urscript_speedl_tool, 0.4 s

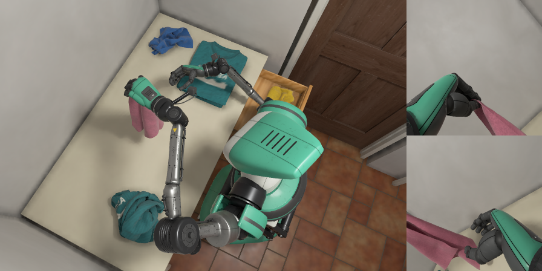R -98 1127 664, -61 16 -77, -78 1 62, 38, tips 15 20 124, 21 74 125, 4 74 125, -13 74 122, -27 76 109. L -212 876 505, -52 74 43, 55 67 -50, 0, tips 14 -43 124, 22 -51 126, 4 -45 125, -12 -47 122, -28 -49 109. Base. Camera 2187, 2 93 35, 100 -2 0

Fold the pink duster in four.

speedl(in_tool([0.000, 0.000, 0.000, 0.00, 0.00, 0.00]), a=5) # right
rq_move(154) # right
set_thumb([0.000, 0.000, 0.000]) # right
set_index([0.000, 0.000, 0.000]) # right
set_middle([0.000, 0.000, 0.000]) # right
set_ring([0.000, 0.000, 0.000]) # right
set_little([0.000, 0.000, 0.000]) # right
speedl(in_tool([0.000, 0.000, 0.000, 0.00, 0.00, 0.00]), a=5) # left
rq_move(255) # left
set_thumb([0.000, 0.000, 0.000]) # left
set_index([0.000, 0.000, 0.000]) # left
set_middle([0.000, 0.000, 0.000]) # left
set_ring([0.000, 0.000, 0.000]) # left
set_little([0.000, 0.000, 0.000]) # left
set_base([0.000, 0.000, 0.000])
